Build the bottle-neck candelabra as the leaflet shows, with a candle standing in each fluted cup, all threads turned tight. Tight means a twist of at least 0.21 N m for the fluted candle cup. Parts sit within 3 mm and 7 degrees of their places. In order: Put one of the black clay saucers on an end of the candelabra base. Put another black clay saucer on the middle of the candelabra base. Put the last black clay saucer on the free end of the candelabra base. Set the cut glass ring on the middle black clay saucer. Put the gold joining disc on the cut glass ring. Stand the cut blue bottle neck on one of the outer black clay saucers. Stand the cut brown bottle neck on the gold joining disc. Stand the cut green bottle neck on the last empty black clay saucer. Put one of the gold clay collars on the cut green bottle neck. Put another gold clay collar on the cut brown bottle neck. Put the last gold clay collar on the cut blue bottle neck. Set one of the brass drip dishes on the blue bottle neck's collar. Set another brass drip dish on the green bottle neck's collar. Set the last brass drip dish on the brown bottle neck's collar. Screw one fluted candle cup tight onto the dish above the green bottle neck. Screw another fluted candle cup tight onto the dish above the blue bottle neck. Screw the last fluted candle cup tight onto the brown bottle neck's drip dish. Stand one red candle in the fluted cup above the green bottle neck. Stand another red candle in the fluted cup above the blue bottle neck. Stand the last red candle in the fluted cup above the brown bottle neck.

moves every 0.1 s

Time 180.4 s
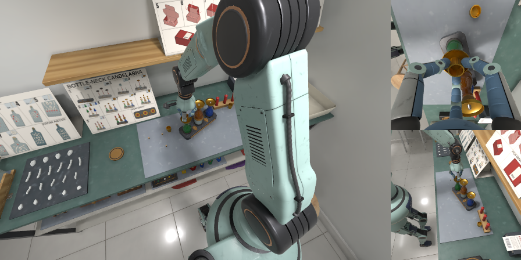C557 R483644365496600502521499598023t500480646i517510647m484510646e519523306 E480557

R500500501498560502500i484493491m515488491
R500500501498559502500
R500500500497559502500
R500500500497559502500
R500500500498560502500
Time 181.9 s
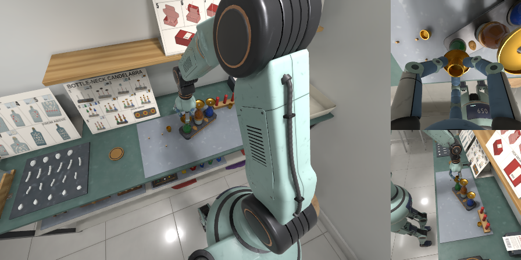C557 R483644365495600503598506481032t500475647i520512646m480512647e519523305 E480557

R500500500503444498500i501501500
R500500500502444498500i502501500m499501500
R500500500502444498500
R500500500503443499500
R500500500503443499500t500499500
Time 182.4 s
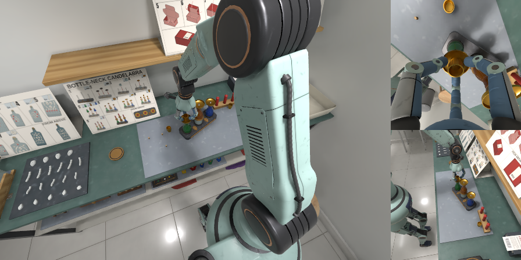C557 R483644365495600503563501577034t500475647i522513646m479512647e519523306 E480557

R501500500503444498500m499500500
R500500500503444498500
R500500500502443499500
R500500500502444499500
R500500500503443498500
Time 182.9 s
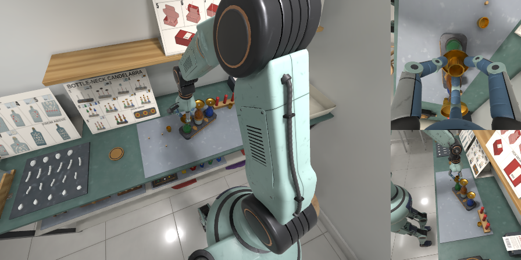C557 R483644365495600502463496593035t500474647i522513646m478512647e519523306 E480557

R500500500503443498500
R500500500503444498500
R500500500503444499500
R500500500503444499500
R500500500503443498500
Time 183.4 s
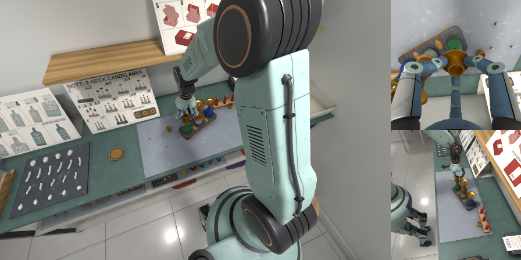C557 R483644365495600503401494512035t500474647i522513646m478512647e519523306 E480557

R500500500503443498500
R500500500503443498500
R500500500503447498500t500505500i496498500m505498500
R500500500502467499500
R500500500500488500500t500505500i496498500m505498500
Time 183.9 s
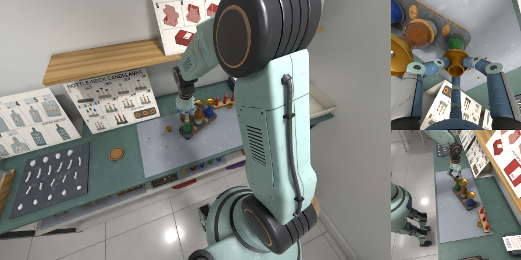C557 R483644365495600503425498434028t500478647i519511647m481511647e519523306 E480557

R500500500500498500500t500505500i496497500m505497500
Rt500501500i500499500m501499500
Rt500505498i494496497m507496497
Rt500510495i487493493m513492493
R500501500500504500500t500516492i481489489m519489488
R500500500499525501500t500522488i473484482m527484481
